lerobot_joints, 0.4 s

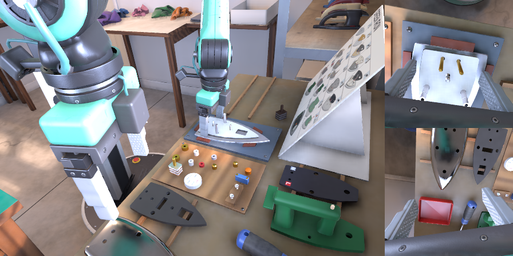R joints 19 101 -47 110 91 -61 15, 383 -593 1032, 0 0 -100, 2 100 0, 93. L joints 64 -13 -111 65 -103 69 -116, 437 -191 828, -9 3 -100, 35 94 0, 91. Torso joints 801. Base. Camera 527 -794 1254, -20 79 -58, 98 17 -11
{"right_j1.pos": 19.1, "right_j2.pos": 101.0, "right_j3.pos": -47.2, "right_j4.pos": 109.9, "right_j5.pos": 91.0, "right_j6.pos": -60.5, "right_j7.pos": 14.6, "right_grip.pos": 85, "left_j1.pos": 64.1, "left_j2.pos": -12.9, "left_j3.pos": -110.9, "left_j4.pos": 65.2, "left_j5.pos": -103.1, "left_j6.pos": 69.1, "left_j7.pos": -115.7, "left_grip.pos": 83, "t1.pos": 801.4, "forward.pos": 0.0, "left.pos": 0.0, "turn_left.pos": 0.0}

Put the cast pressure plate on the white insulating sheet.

{"right_j1.pos": 15.9, "right_j2.pos": 94.5, "right_j3.pos": -48.8, "right_j4.pos": 114.5, "right_j5.pos": 79.2, "right_j6.pos": -58.4, "right_j7.pos": 35.0, "right_grip.pos": 81, "left_j1.pos": 69.3, "left_j2.pos": -8.7, "left_j3.pos": -107.6, "left_j4.pos": 74.9, "left_j5.pos": -102.2, "left_j6.pos": 73.3, "left_j7.pos": -112.1, "left_grip.pos": 83, "t1.pos": 800.7, "forward.pos": 0.0, "left.pos": 0.0, "turn_left.pos": 0.0}
